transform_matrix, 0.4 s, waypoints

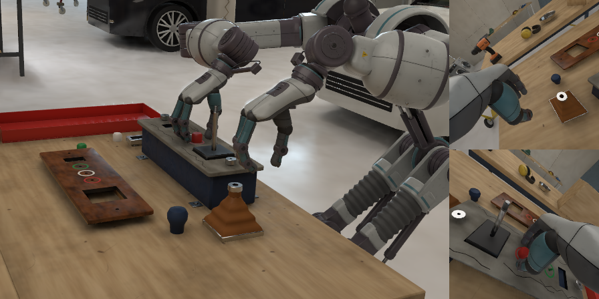R 673 176 124, 0 -1 -100, 98 19 0, 42, tips 21 27 153, 30 89 155, 6 89 155. L 655 596 198, 1 0 -100, -98 -19 -1, 43, tips 22 -27 153, 30 -90 154, 6 -90 155. Base. Camera 1106 1714 606, -30 -90 -31, -95 30 6
right matrix: -0.188 0.982 0.004 0.673 0.982 0.188 -0.006 0.176 -0.006 0.003 -1.000 0.124; gripper: 0.042; thumb: 0.021 0.027 0.153; index: 0.030 0.089 0.155; middle: 0.006 0.089 0.155
left matrix: 0.186 -0.982 0.007 0.655 -0.982 -0.186 0.005 0.596 -0.003 -0.007 -1.000 0.198; gripper: 0.043; thumb: 0.022 -0.027 0.153; index: 0.030 -0.090 0.154; middle: 0.006 -0.090 0.155
base: 0.000 0.000 0.000

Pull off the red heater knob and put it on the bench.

right matrix: -0.189 0.982 0.005 0.673 0.982 0.189 -0.004 0.176 -0.004 0.004 -1.000 0.121; index: 0.030 0.089 0.154
left matrix: 0.186 -0.982 0.007 0.655 -0.982 -0.186 0.004 0.596 -0.003 -0.008 -1.000 0.198; gripper: 0.042
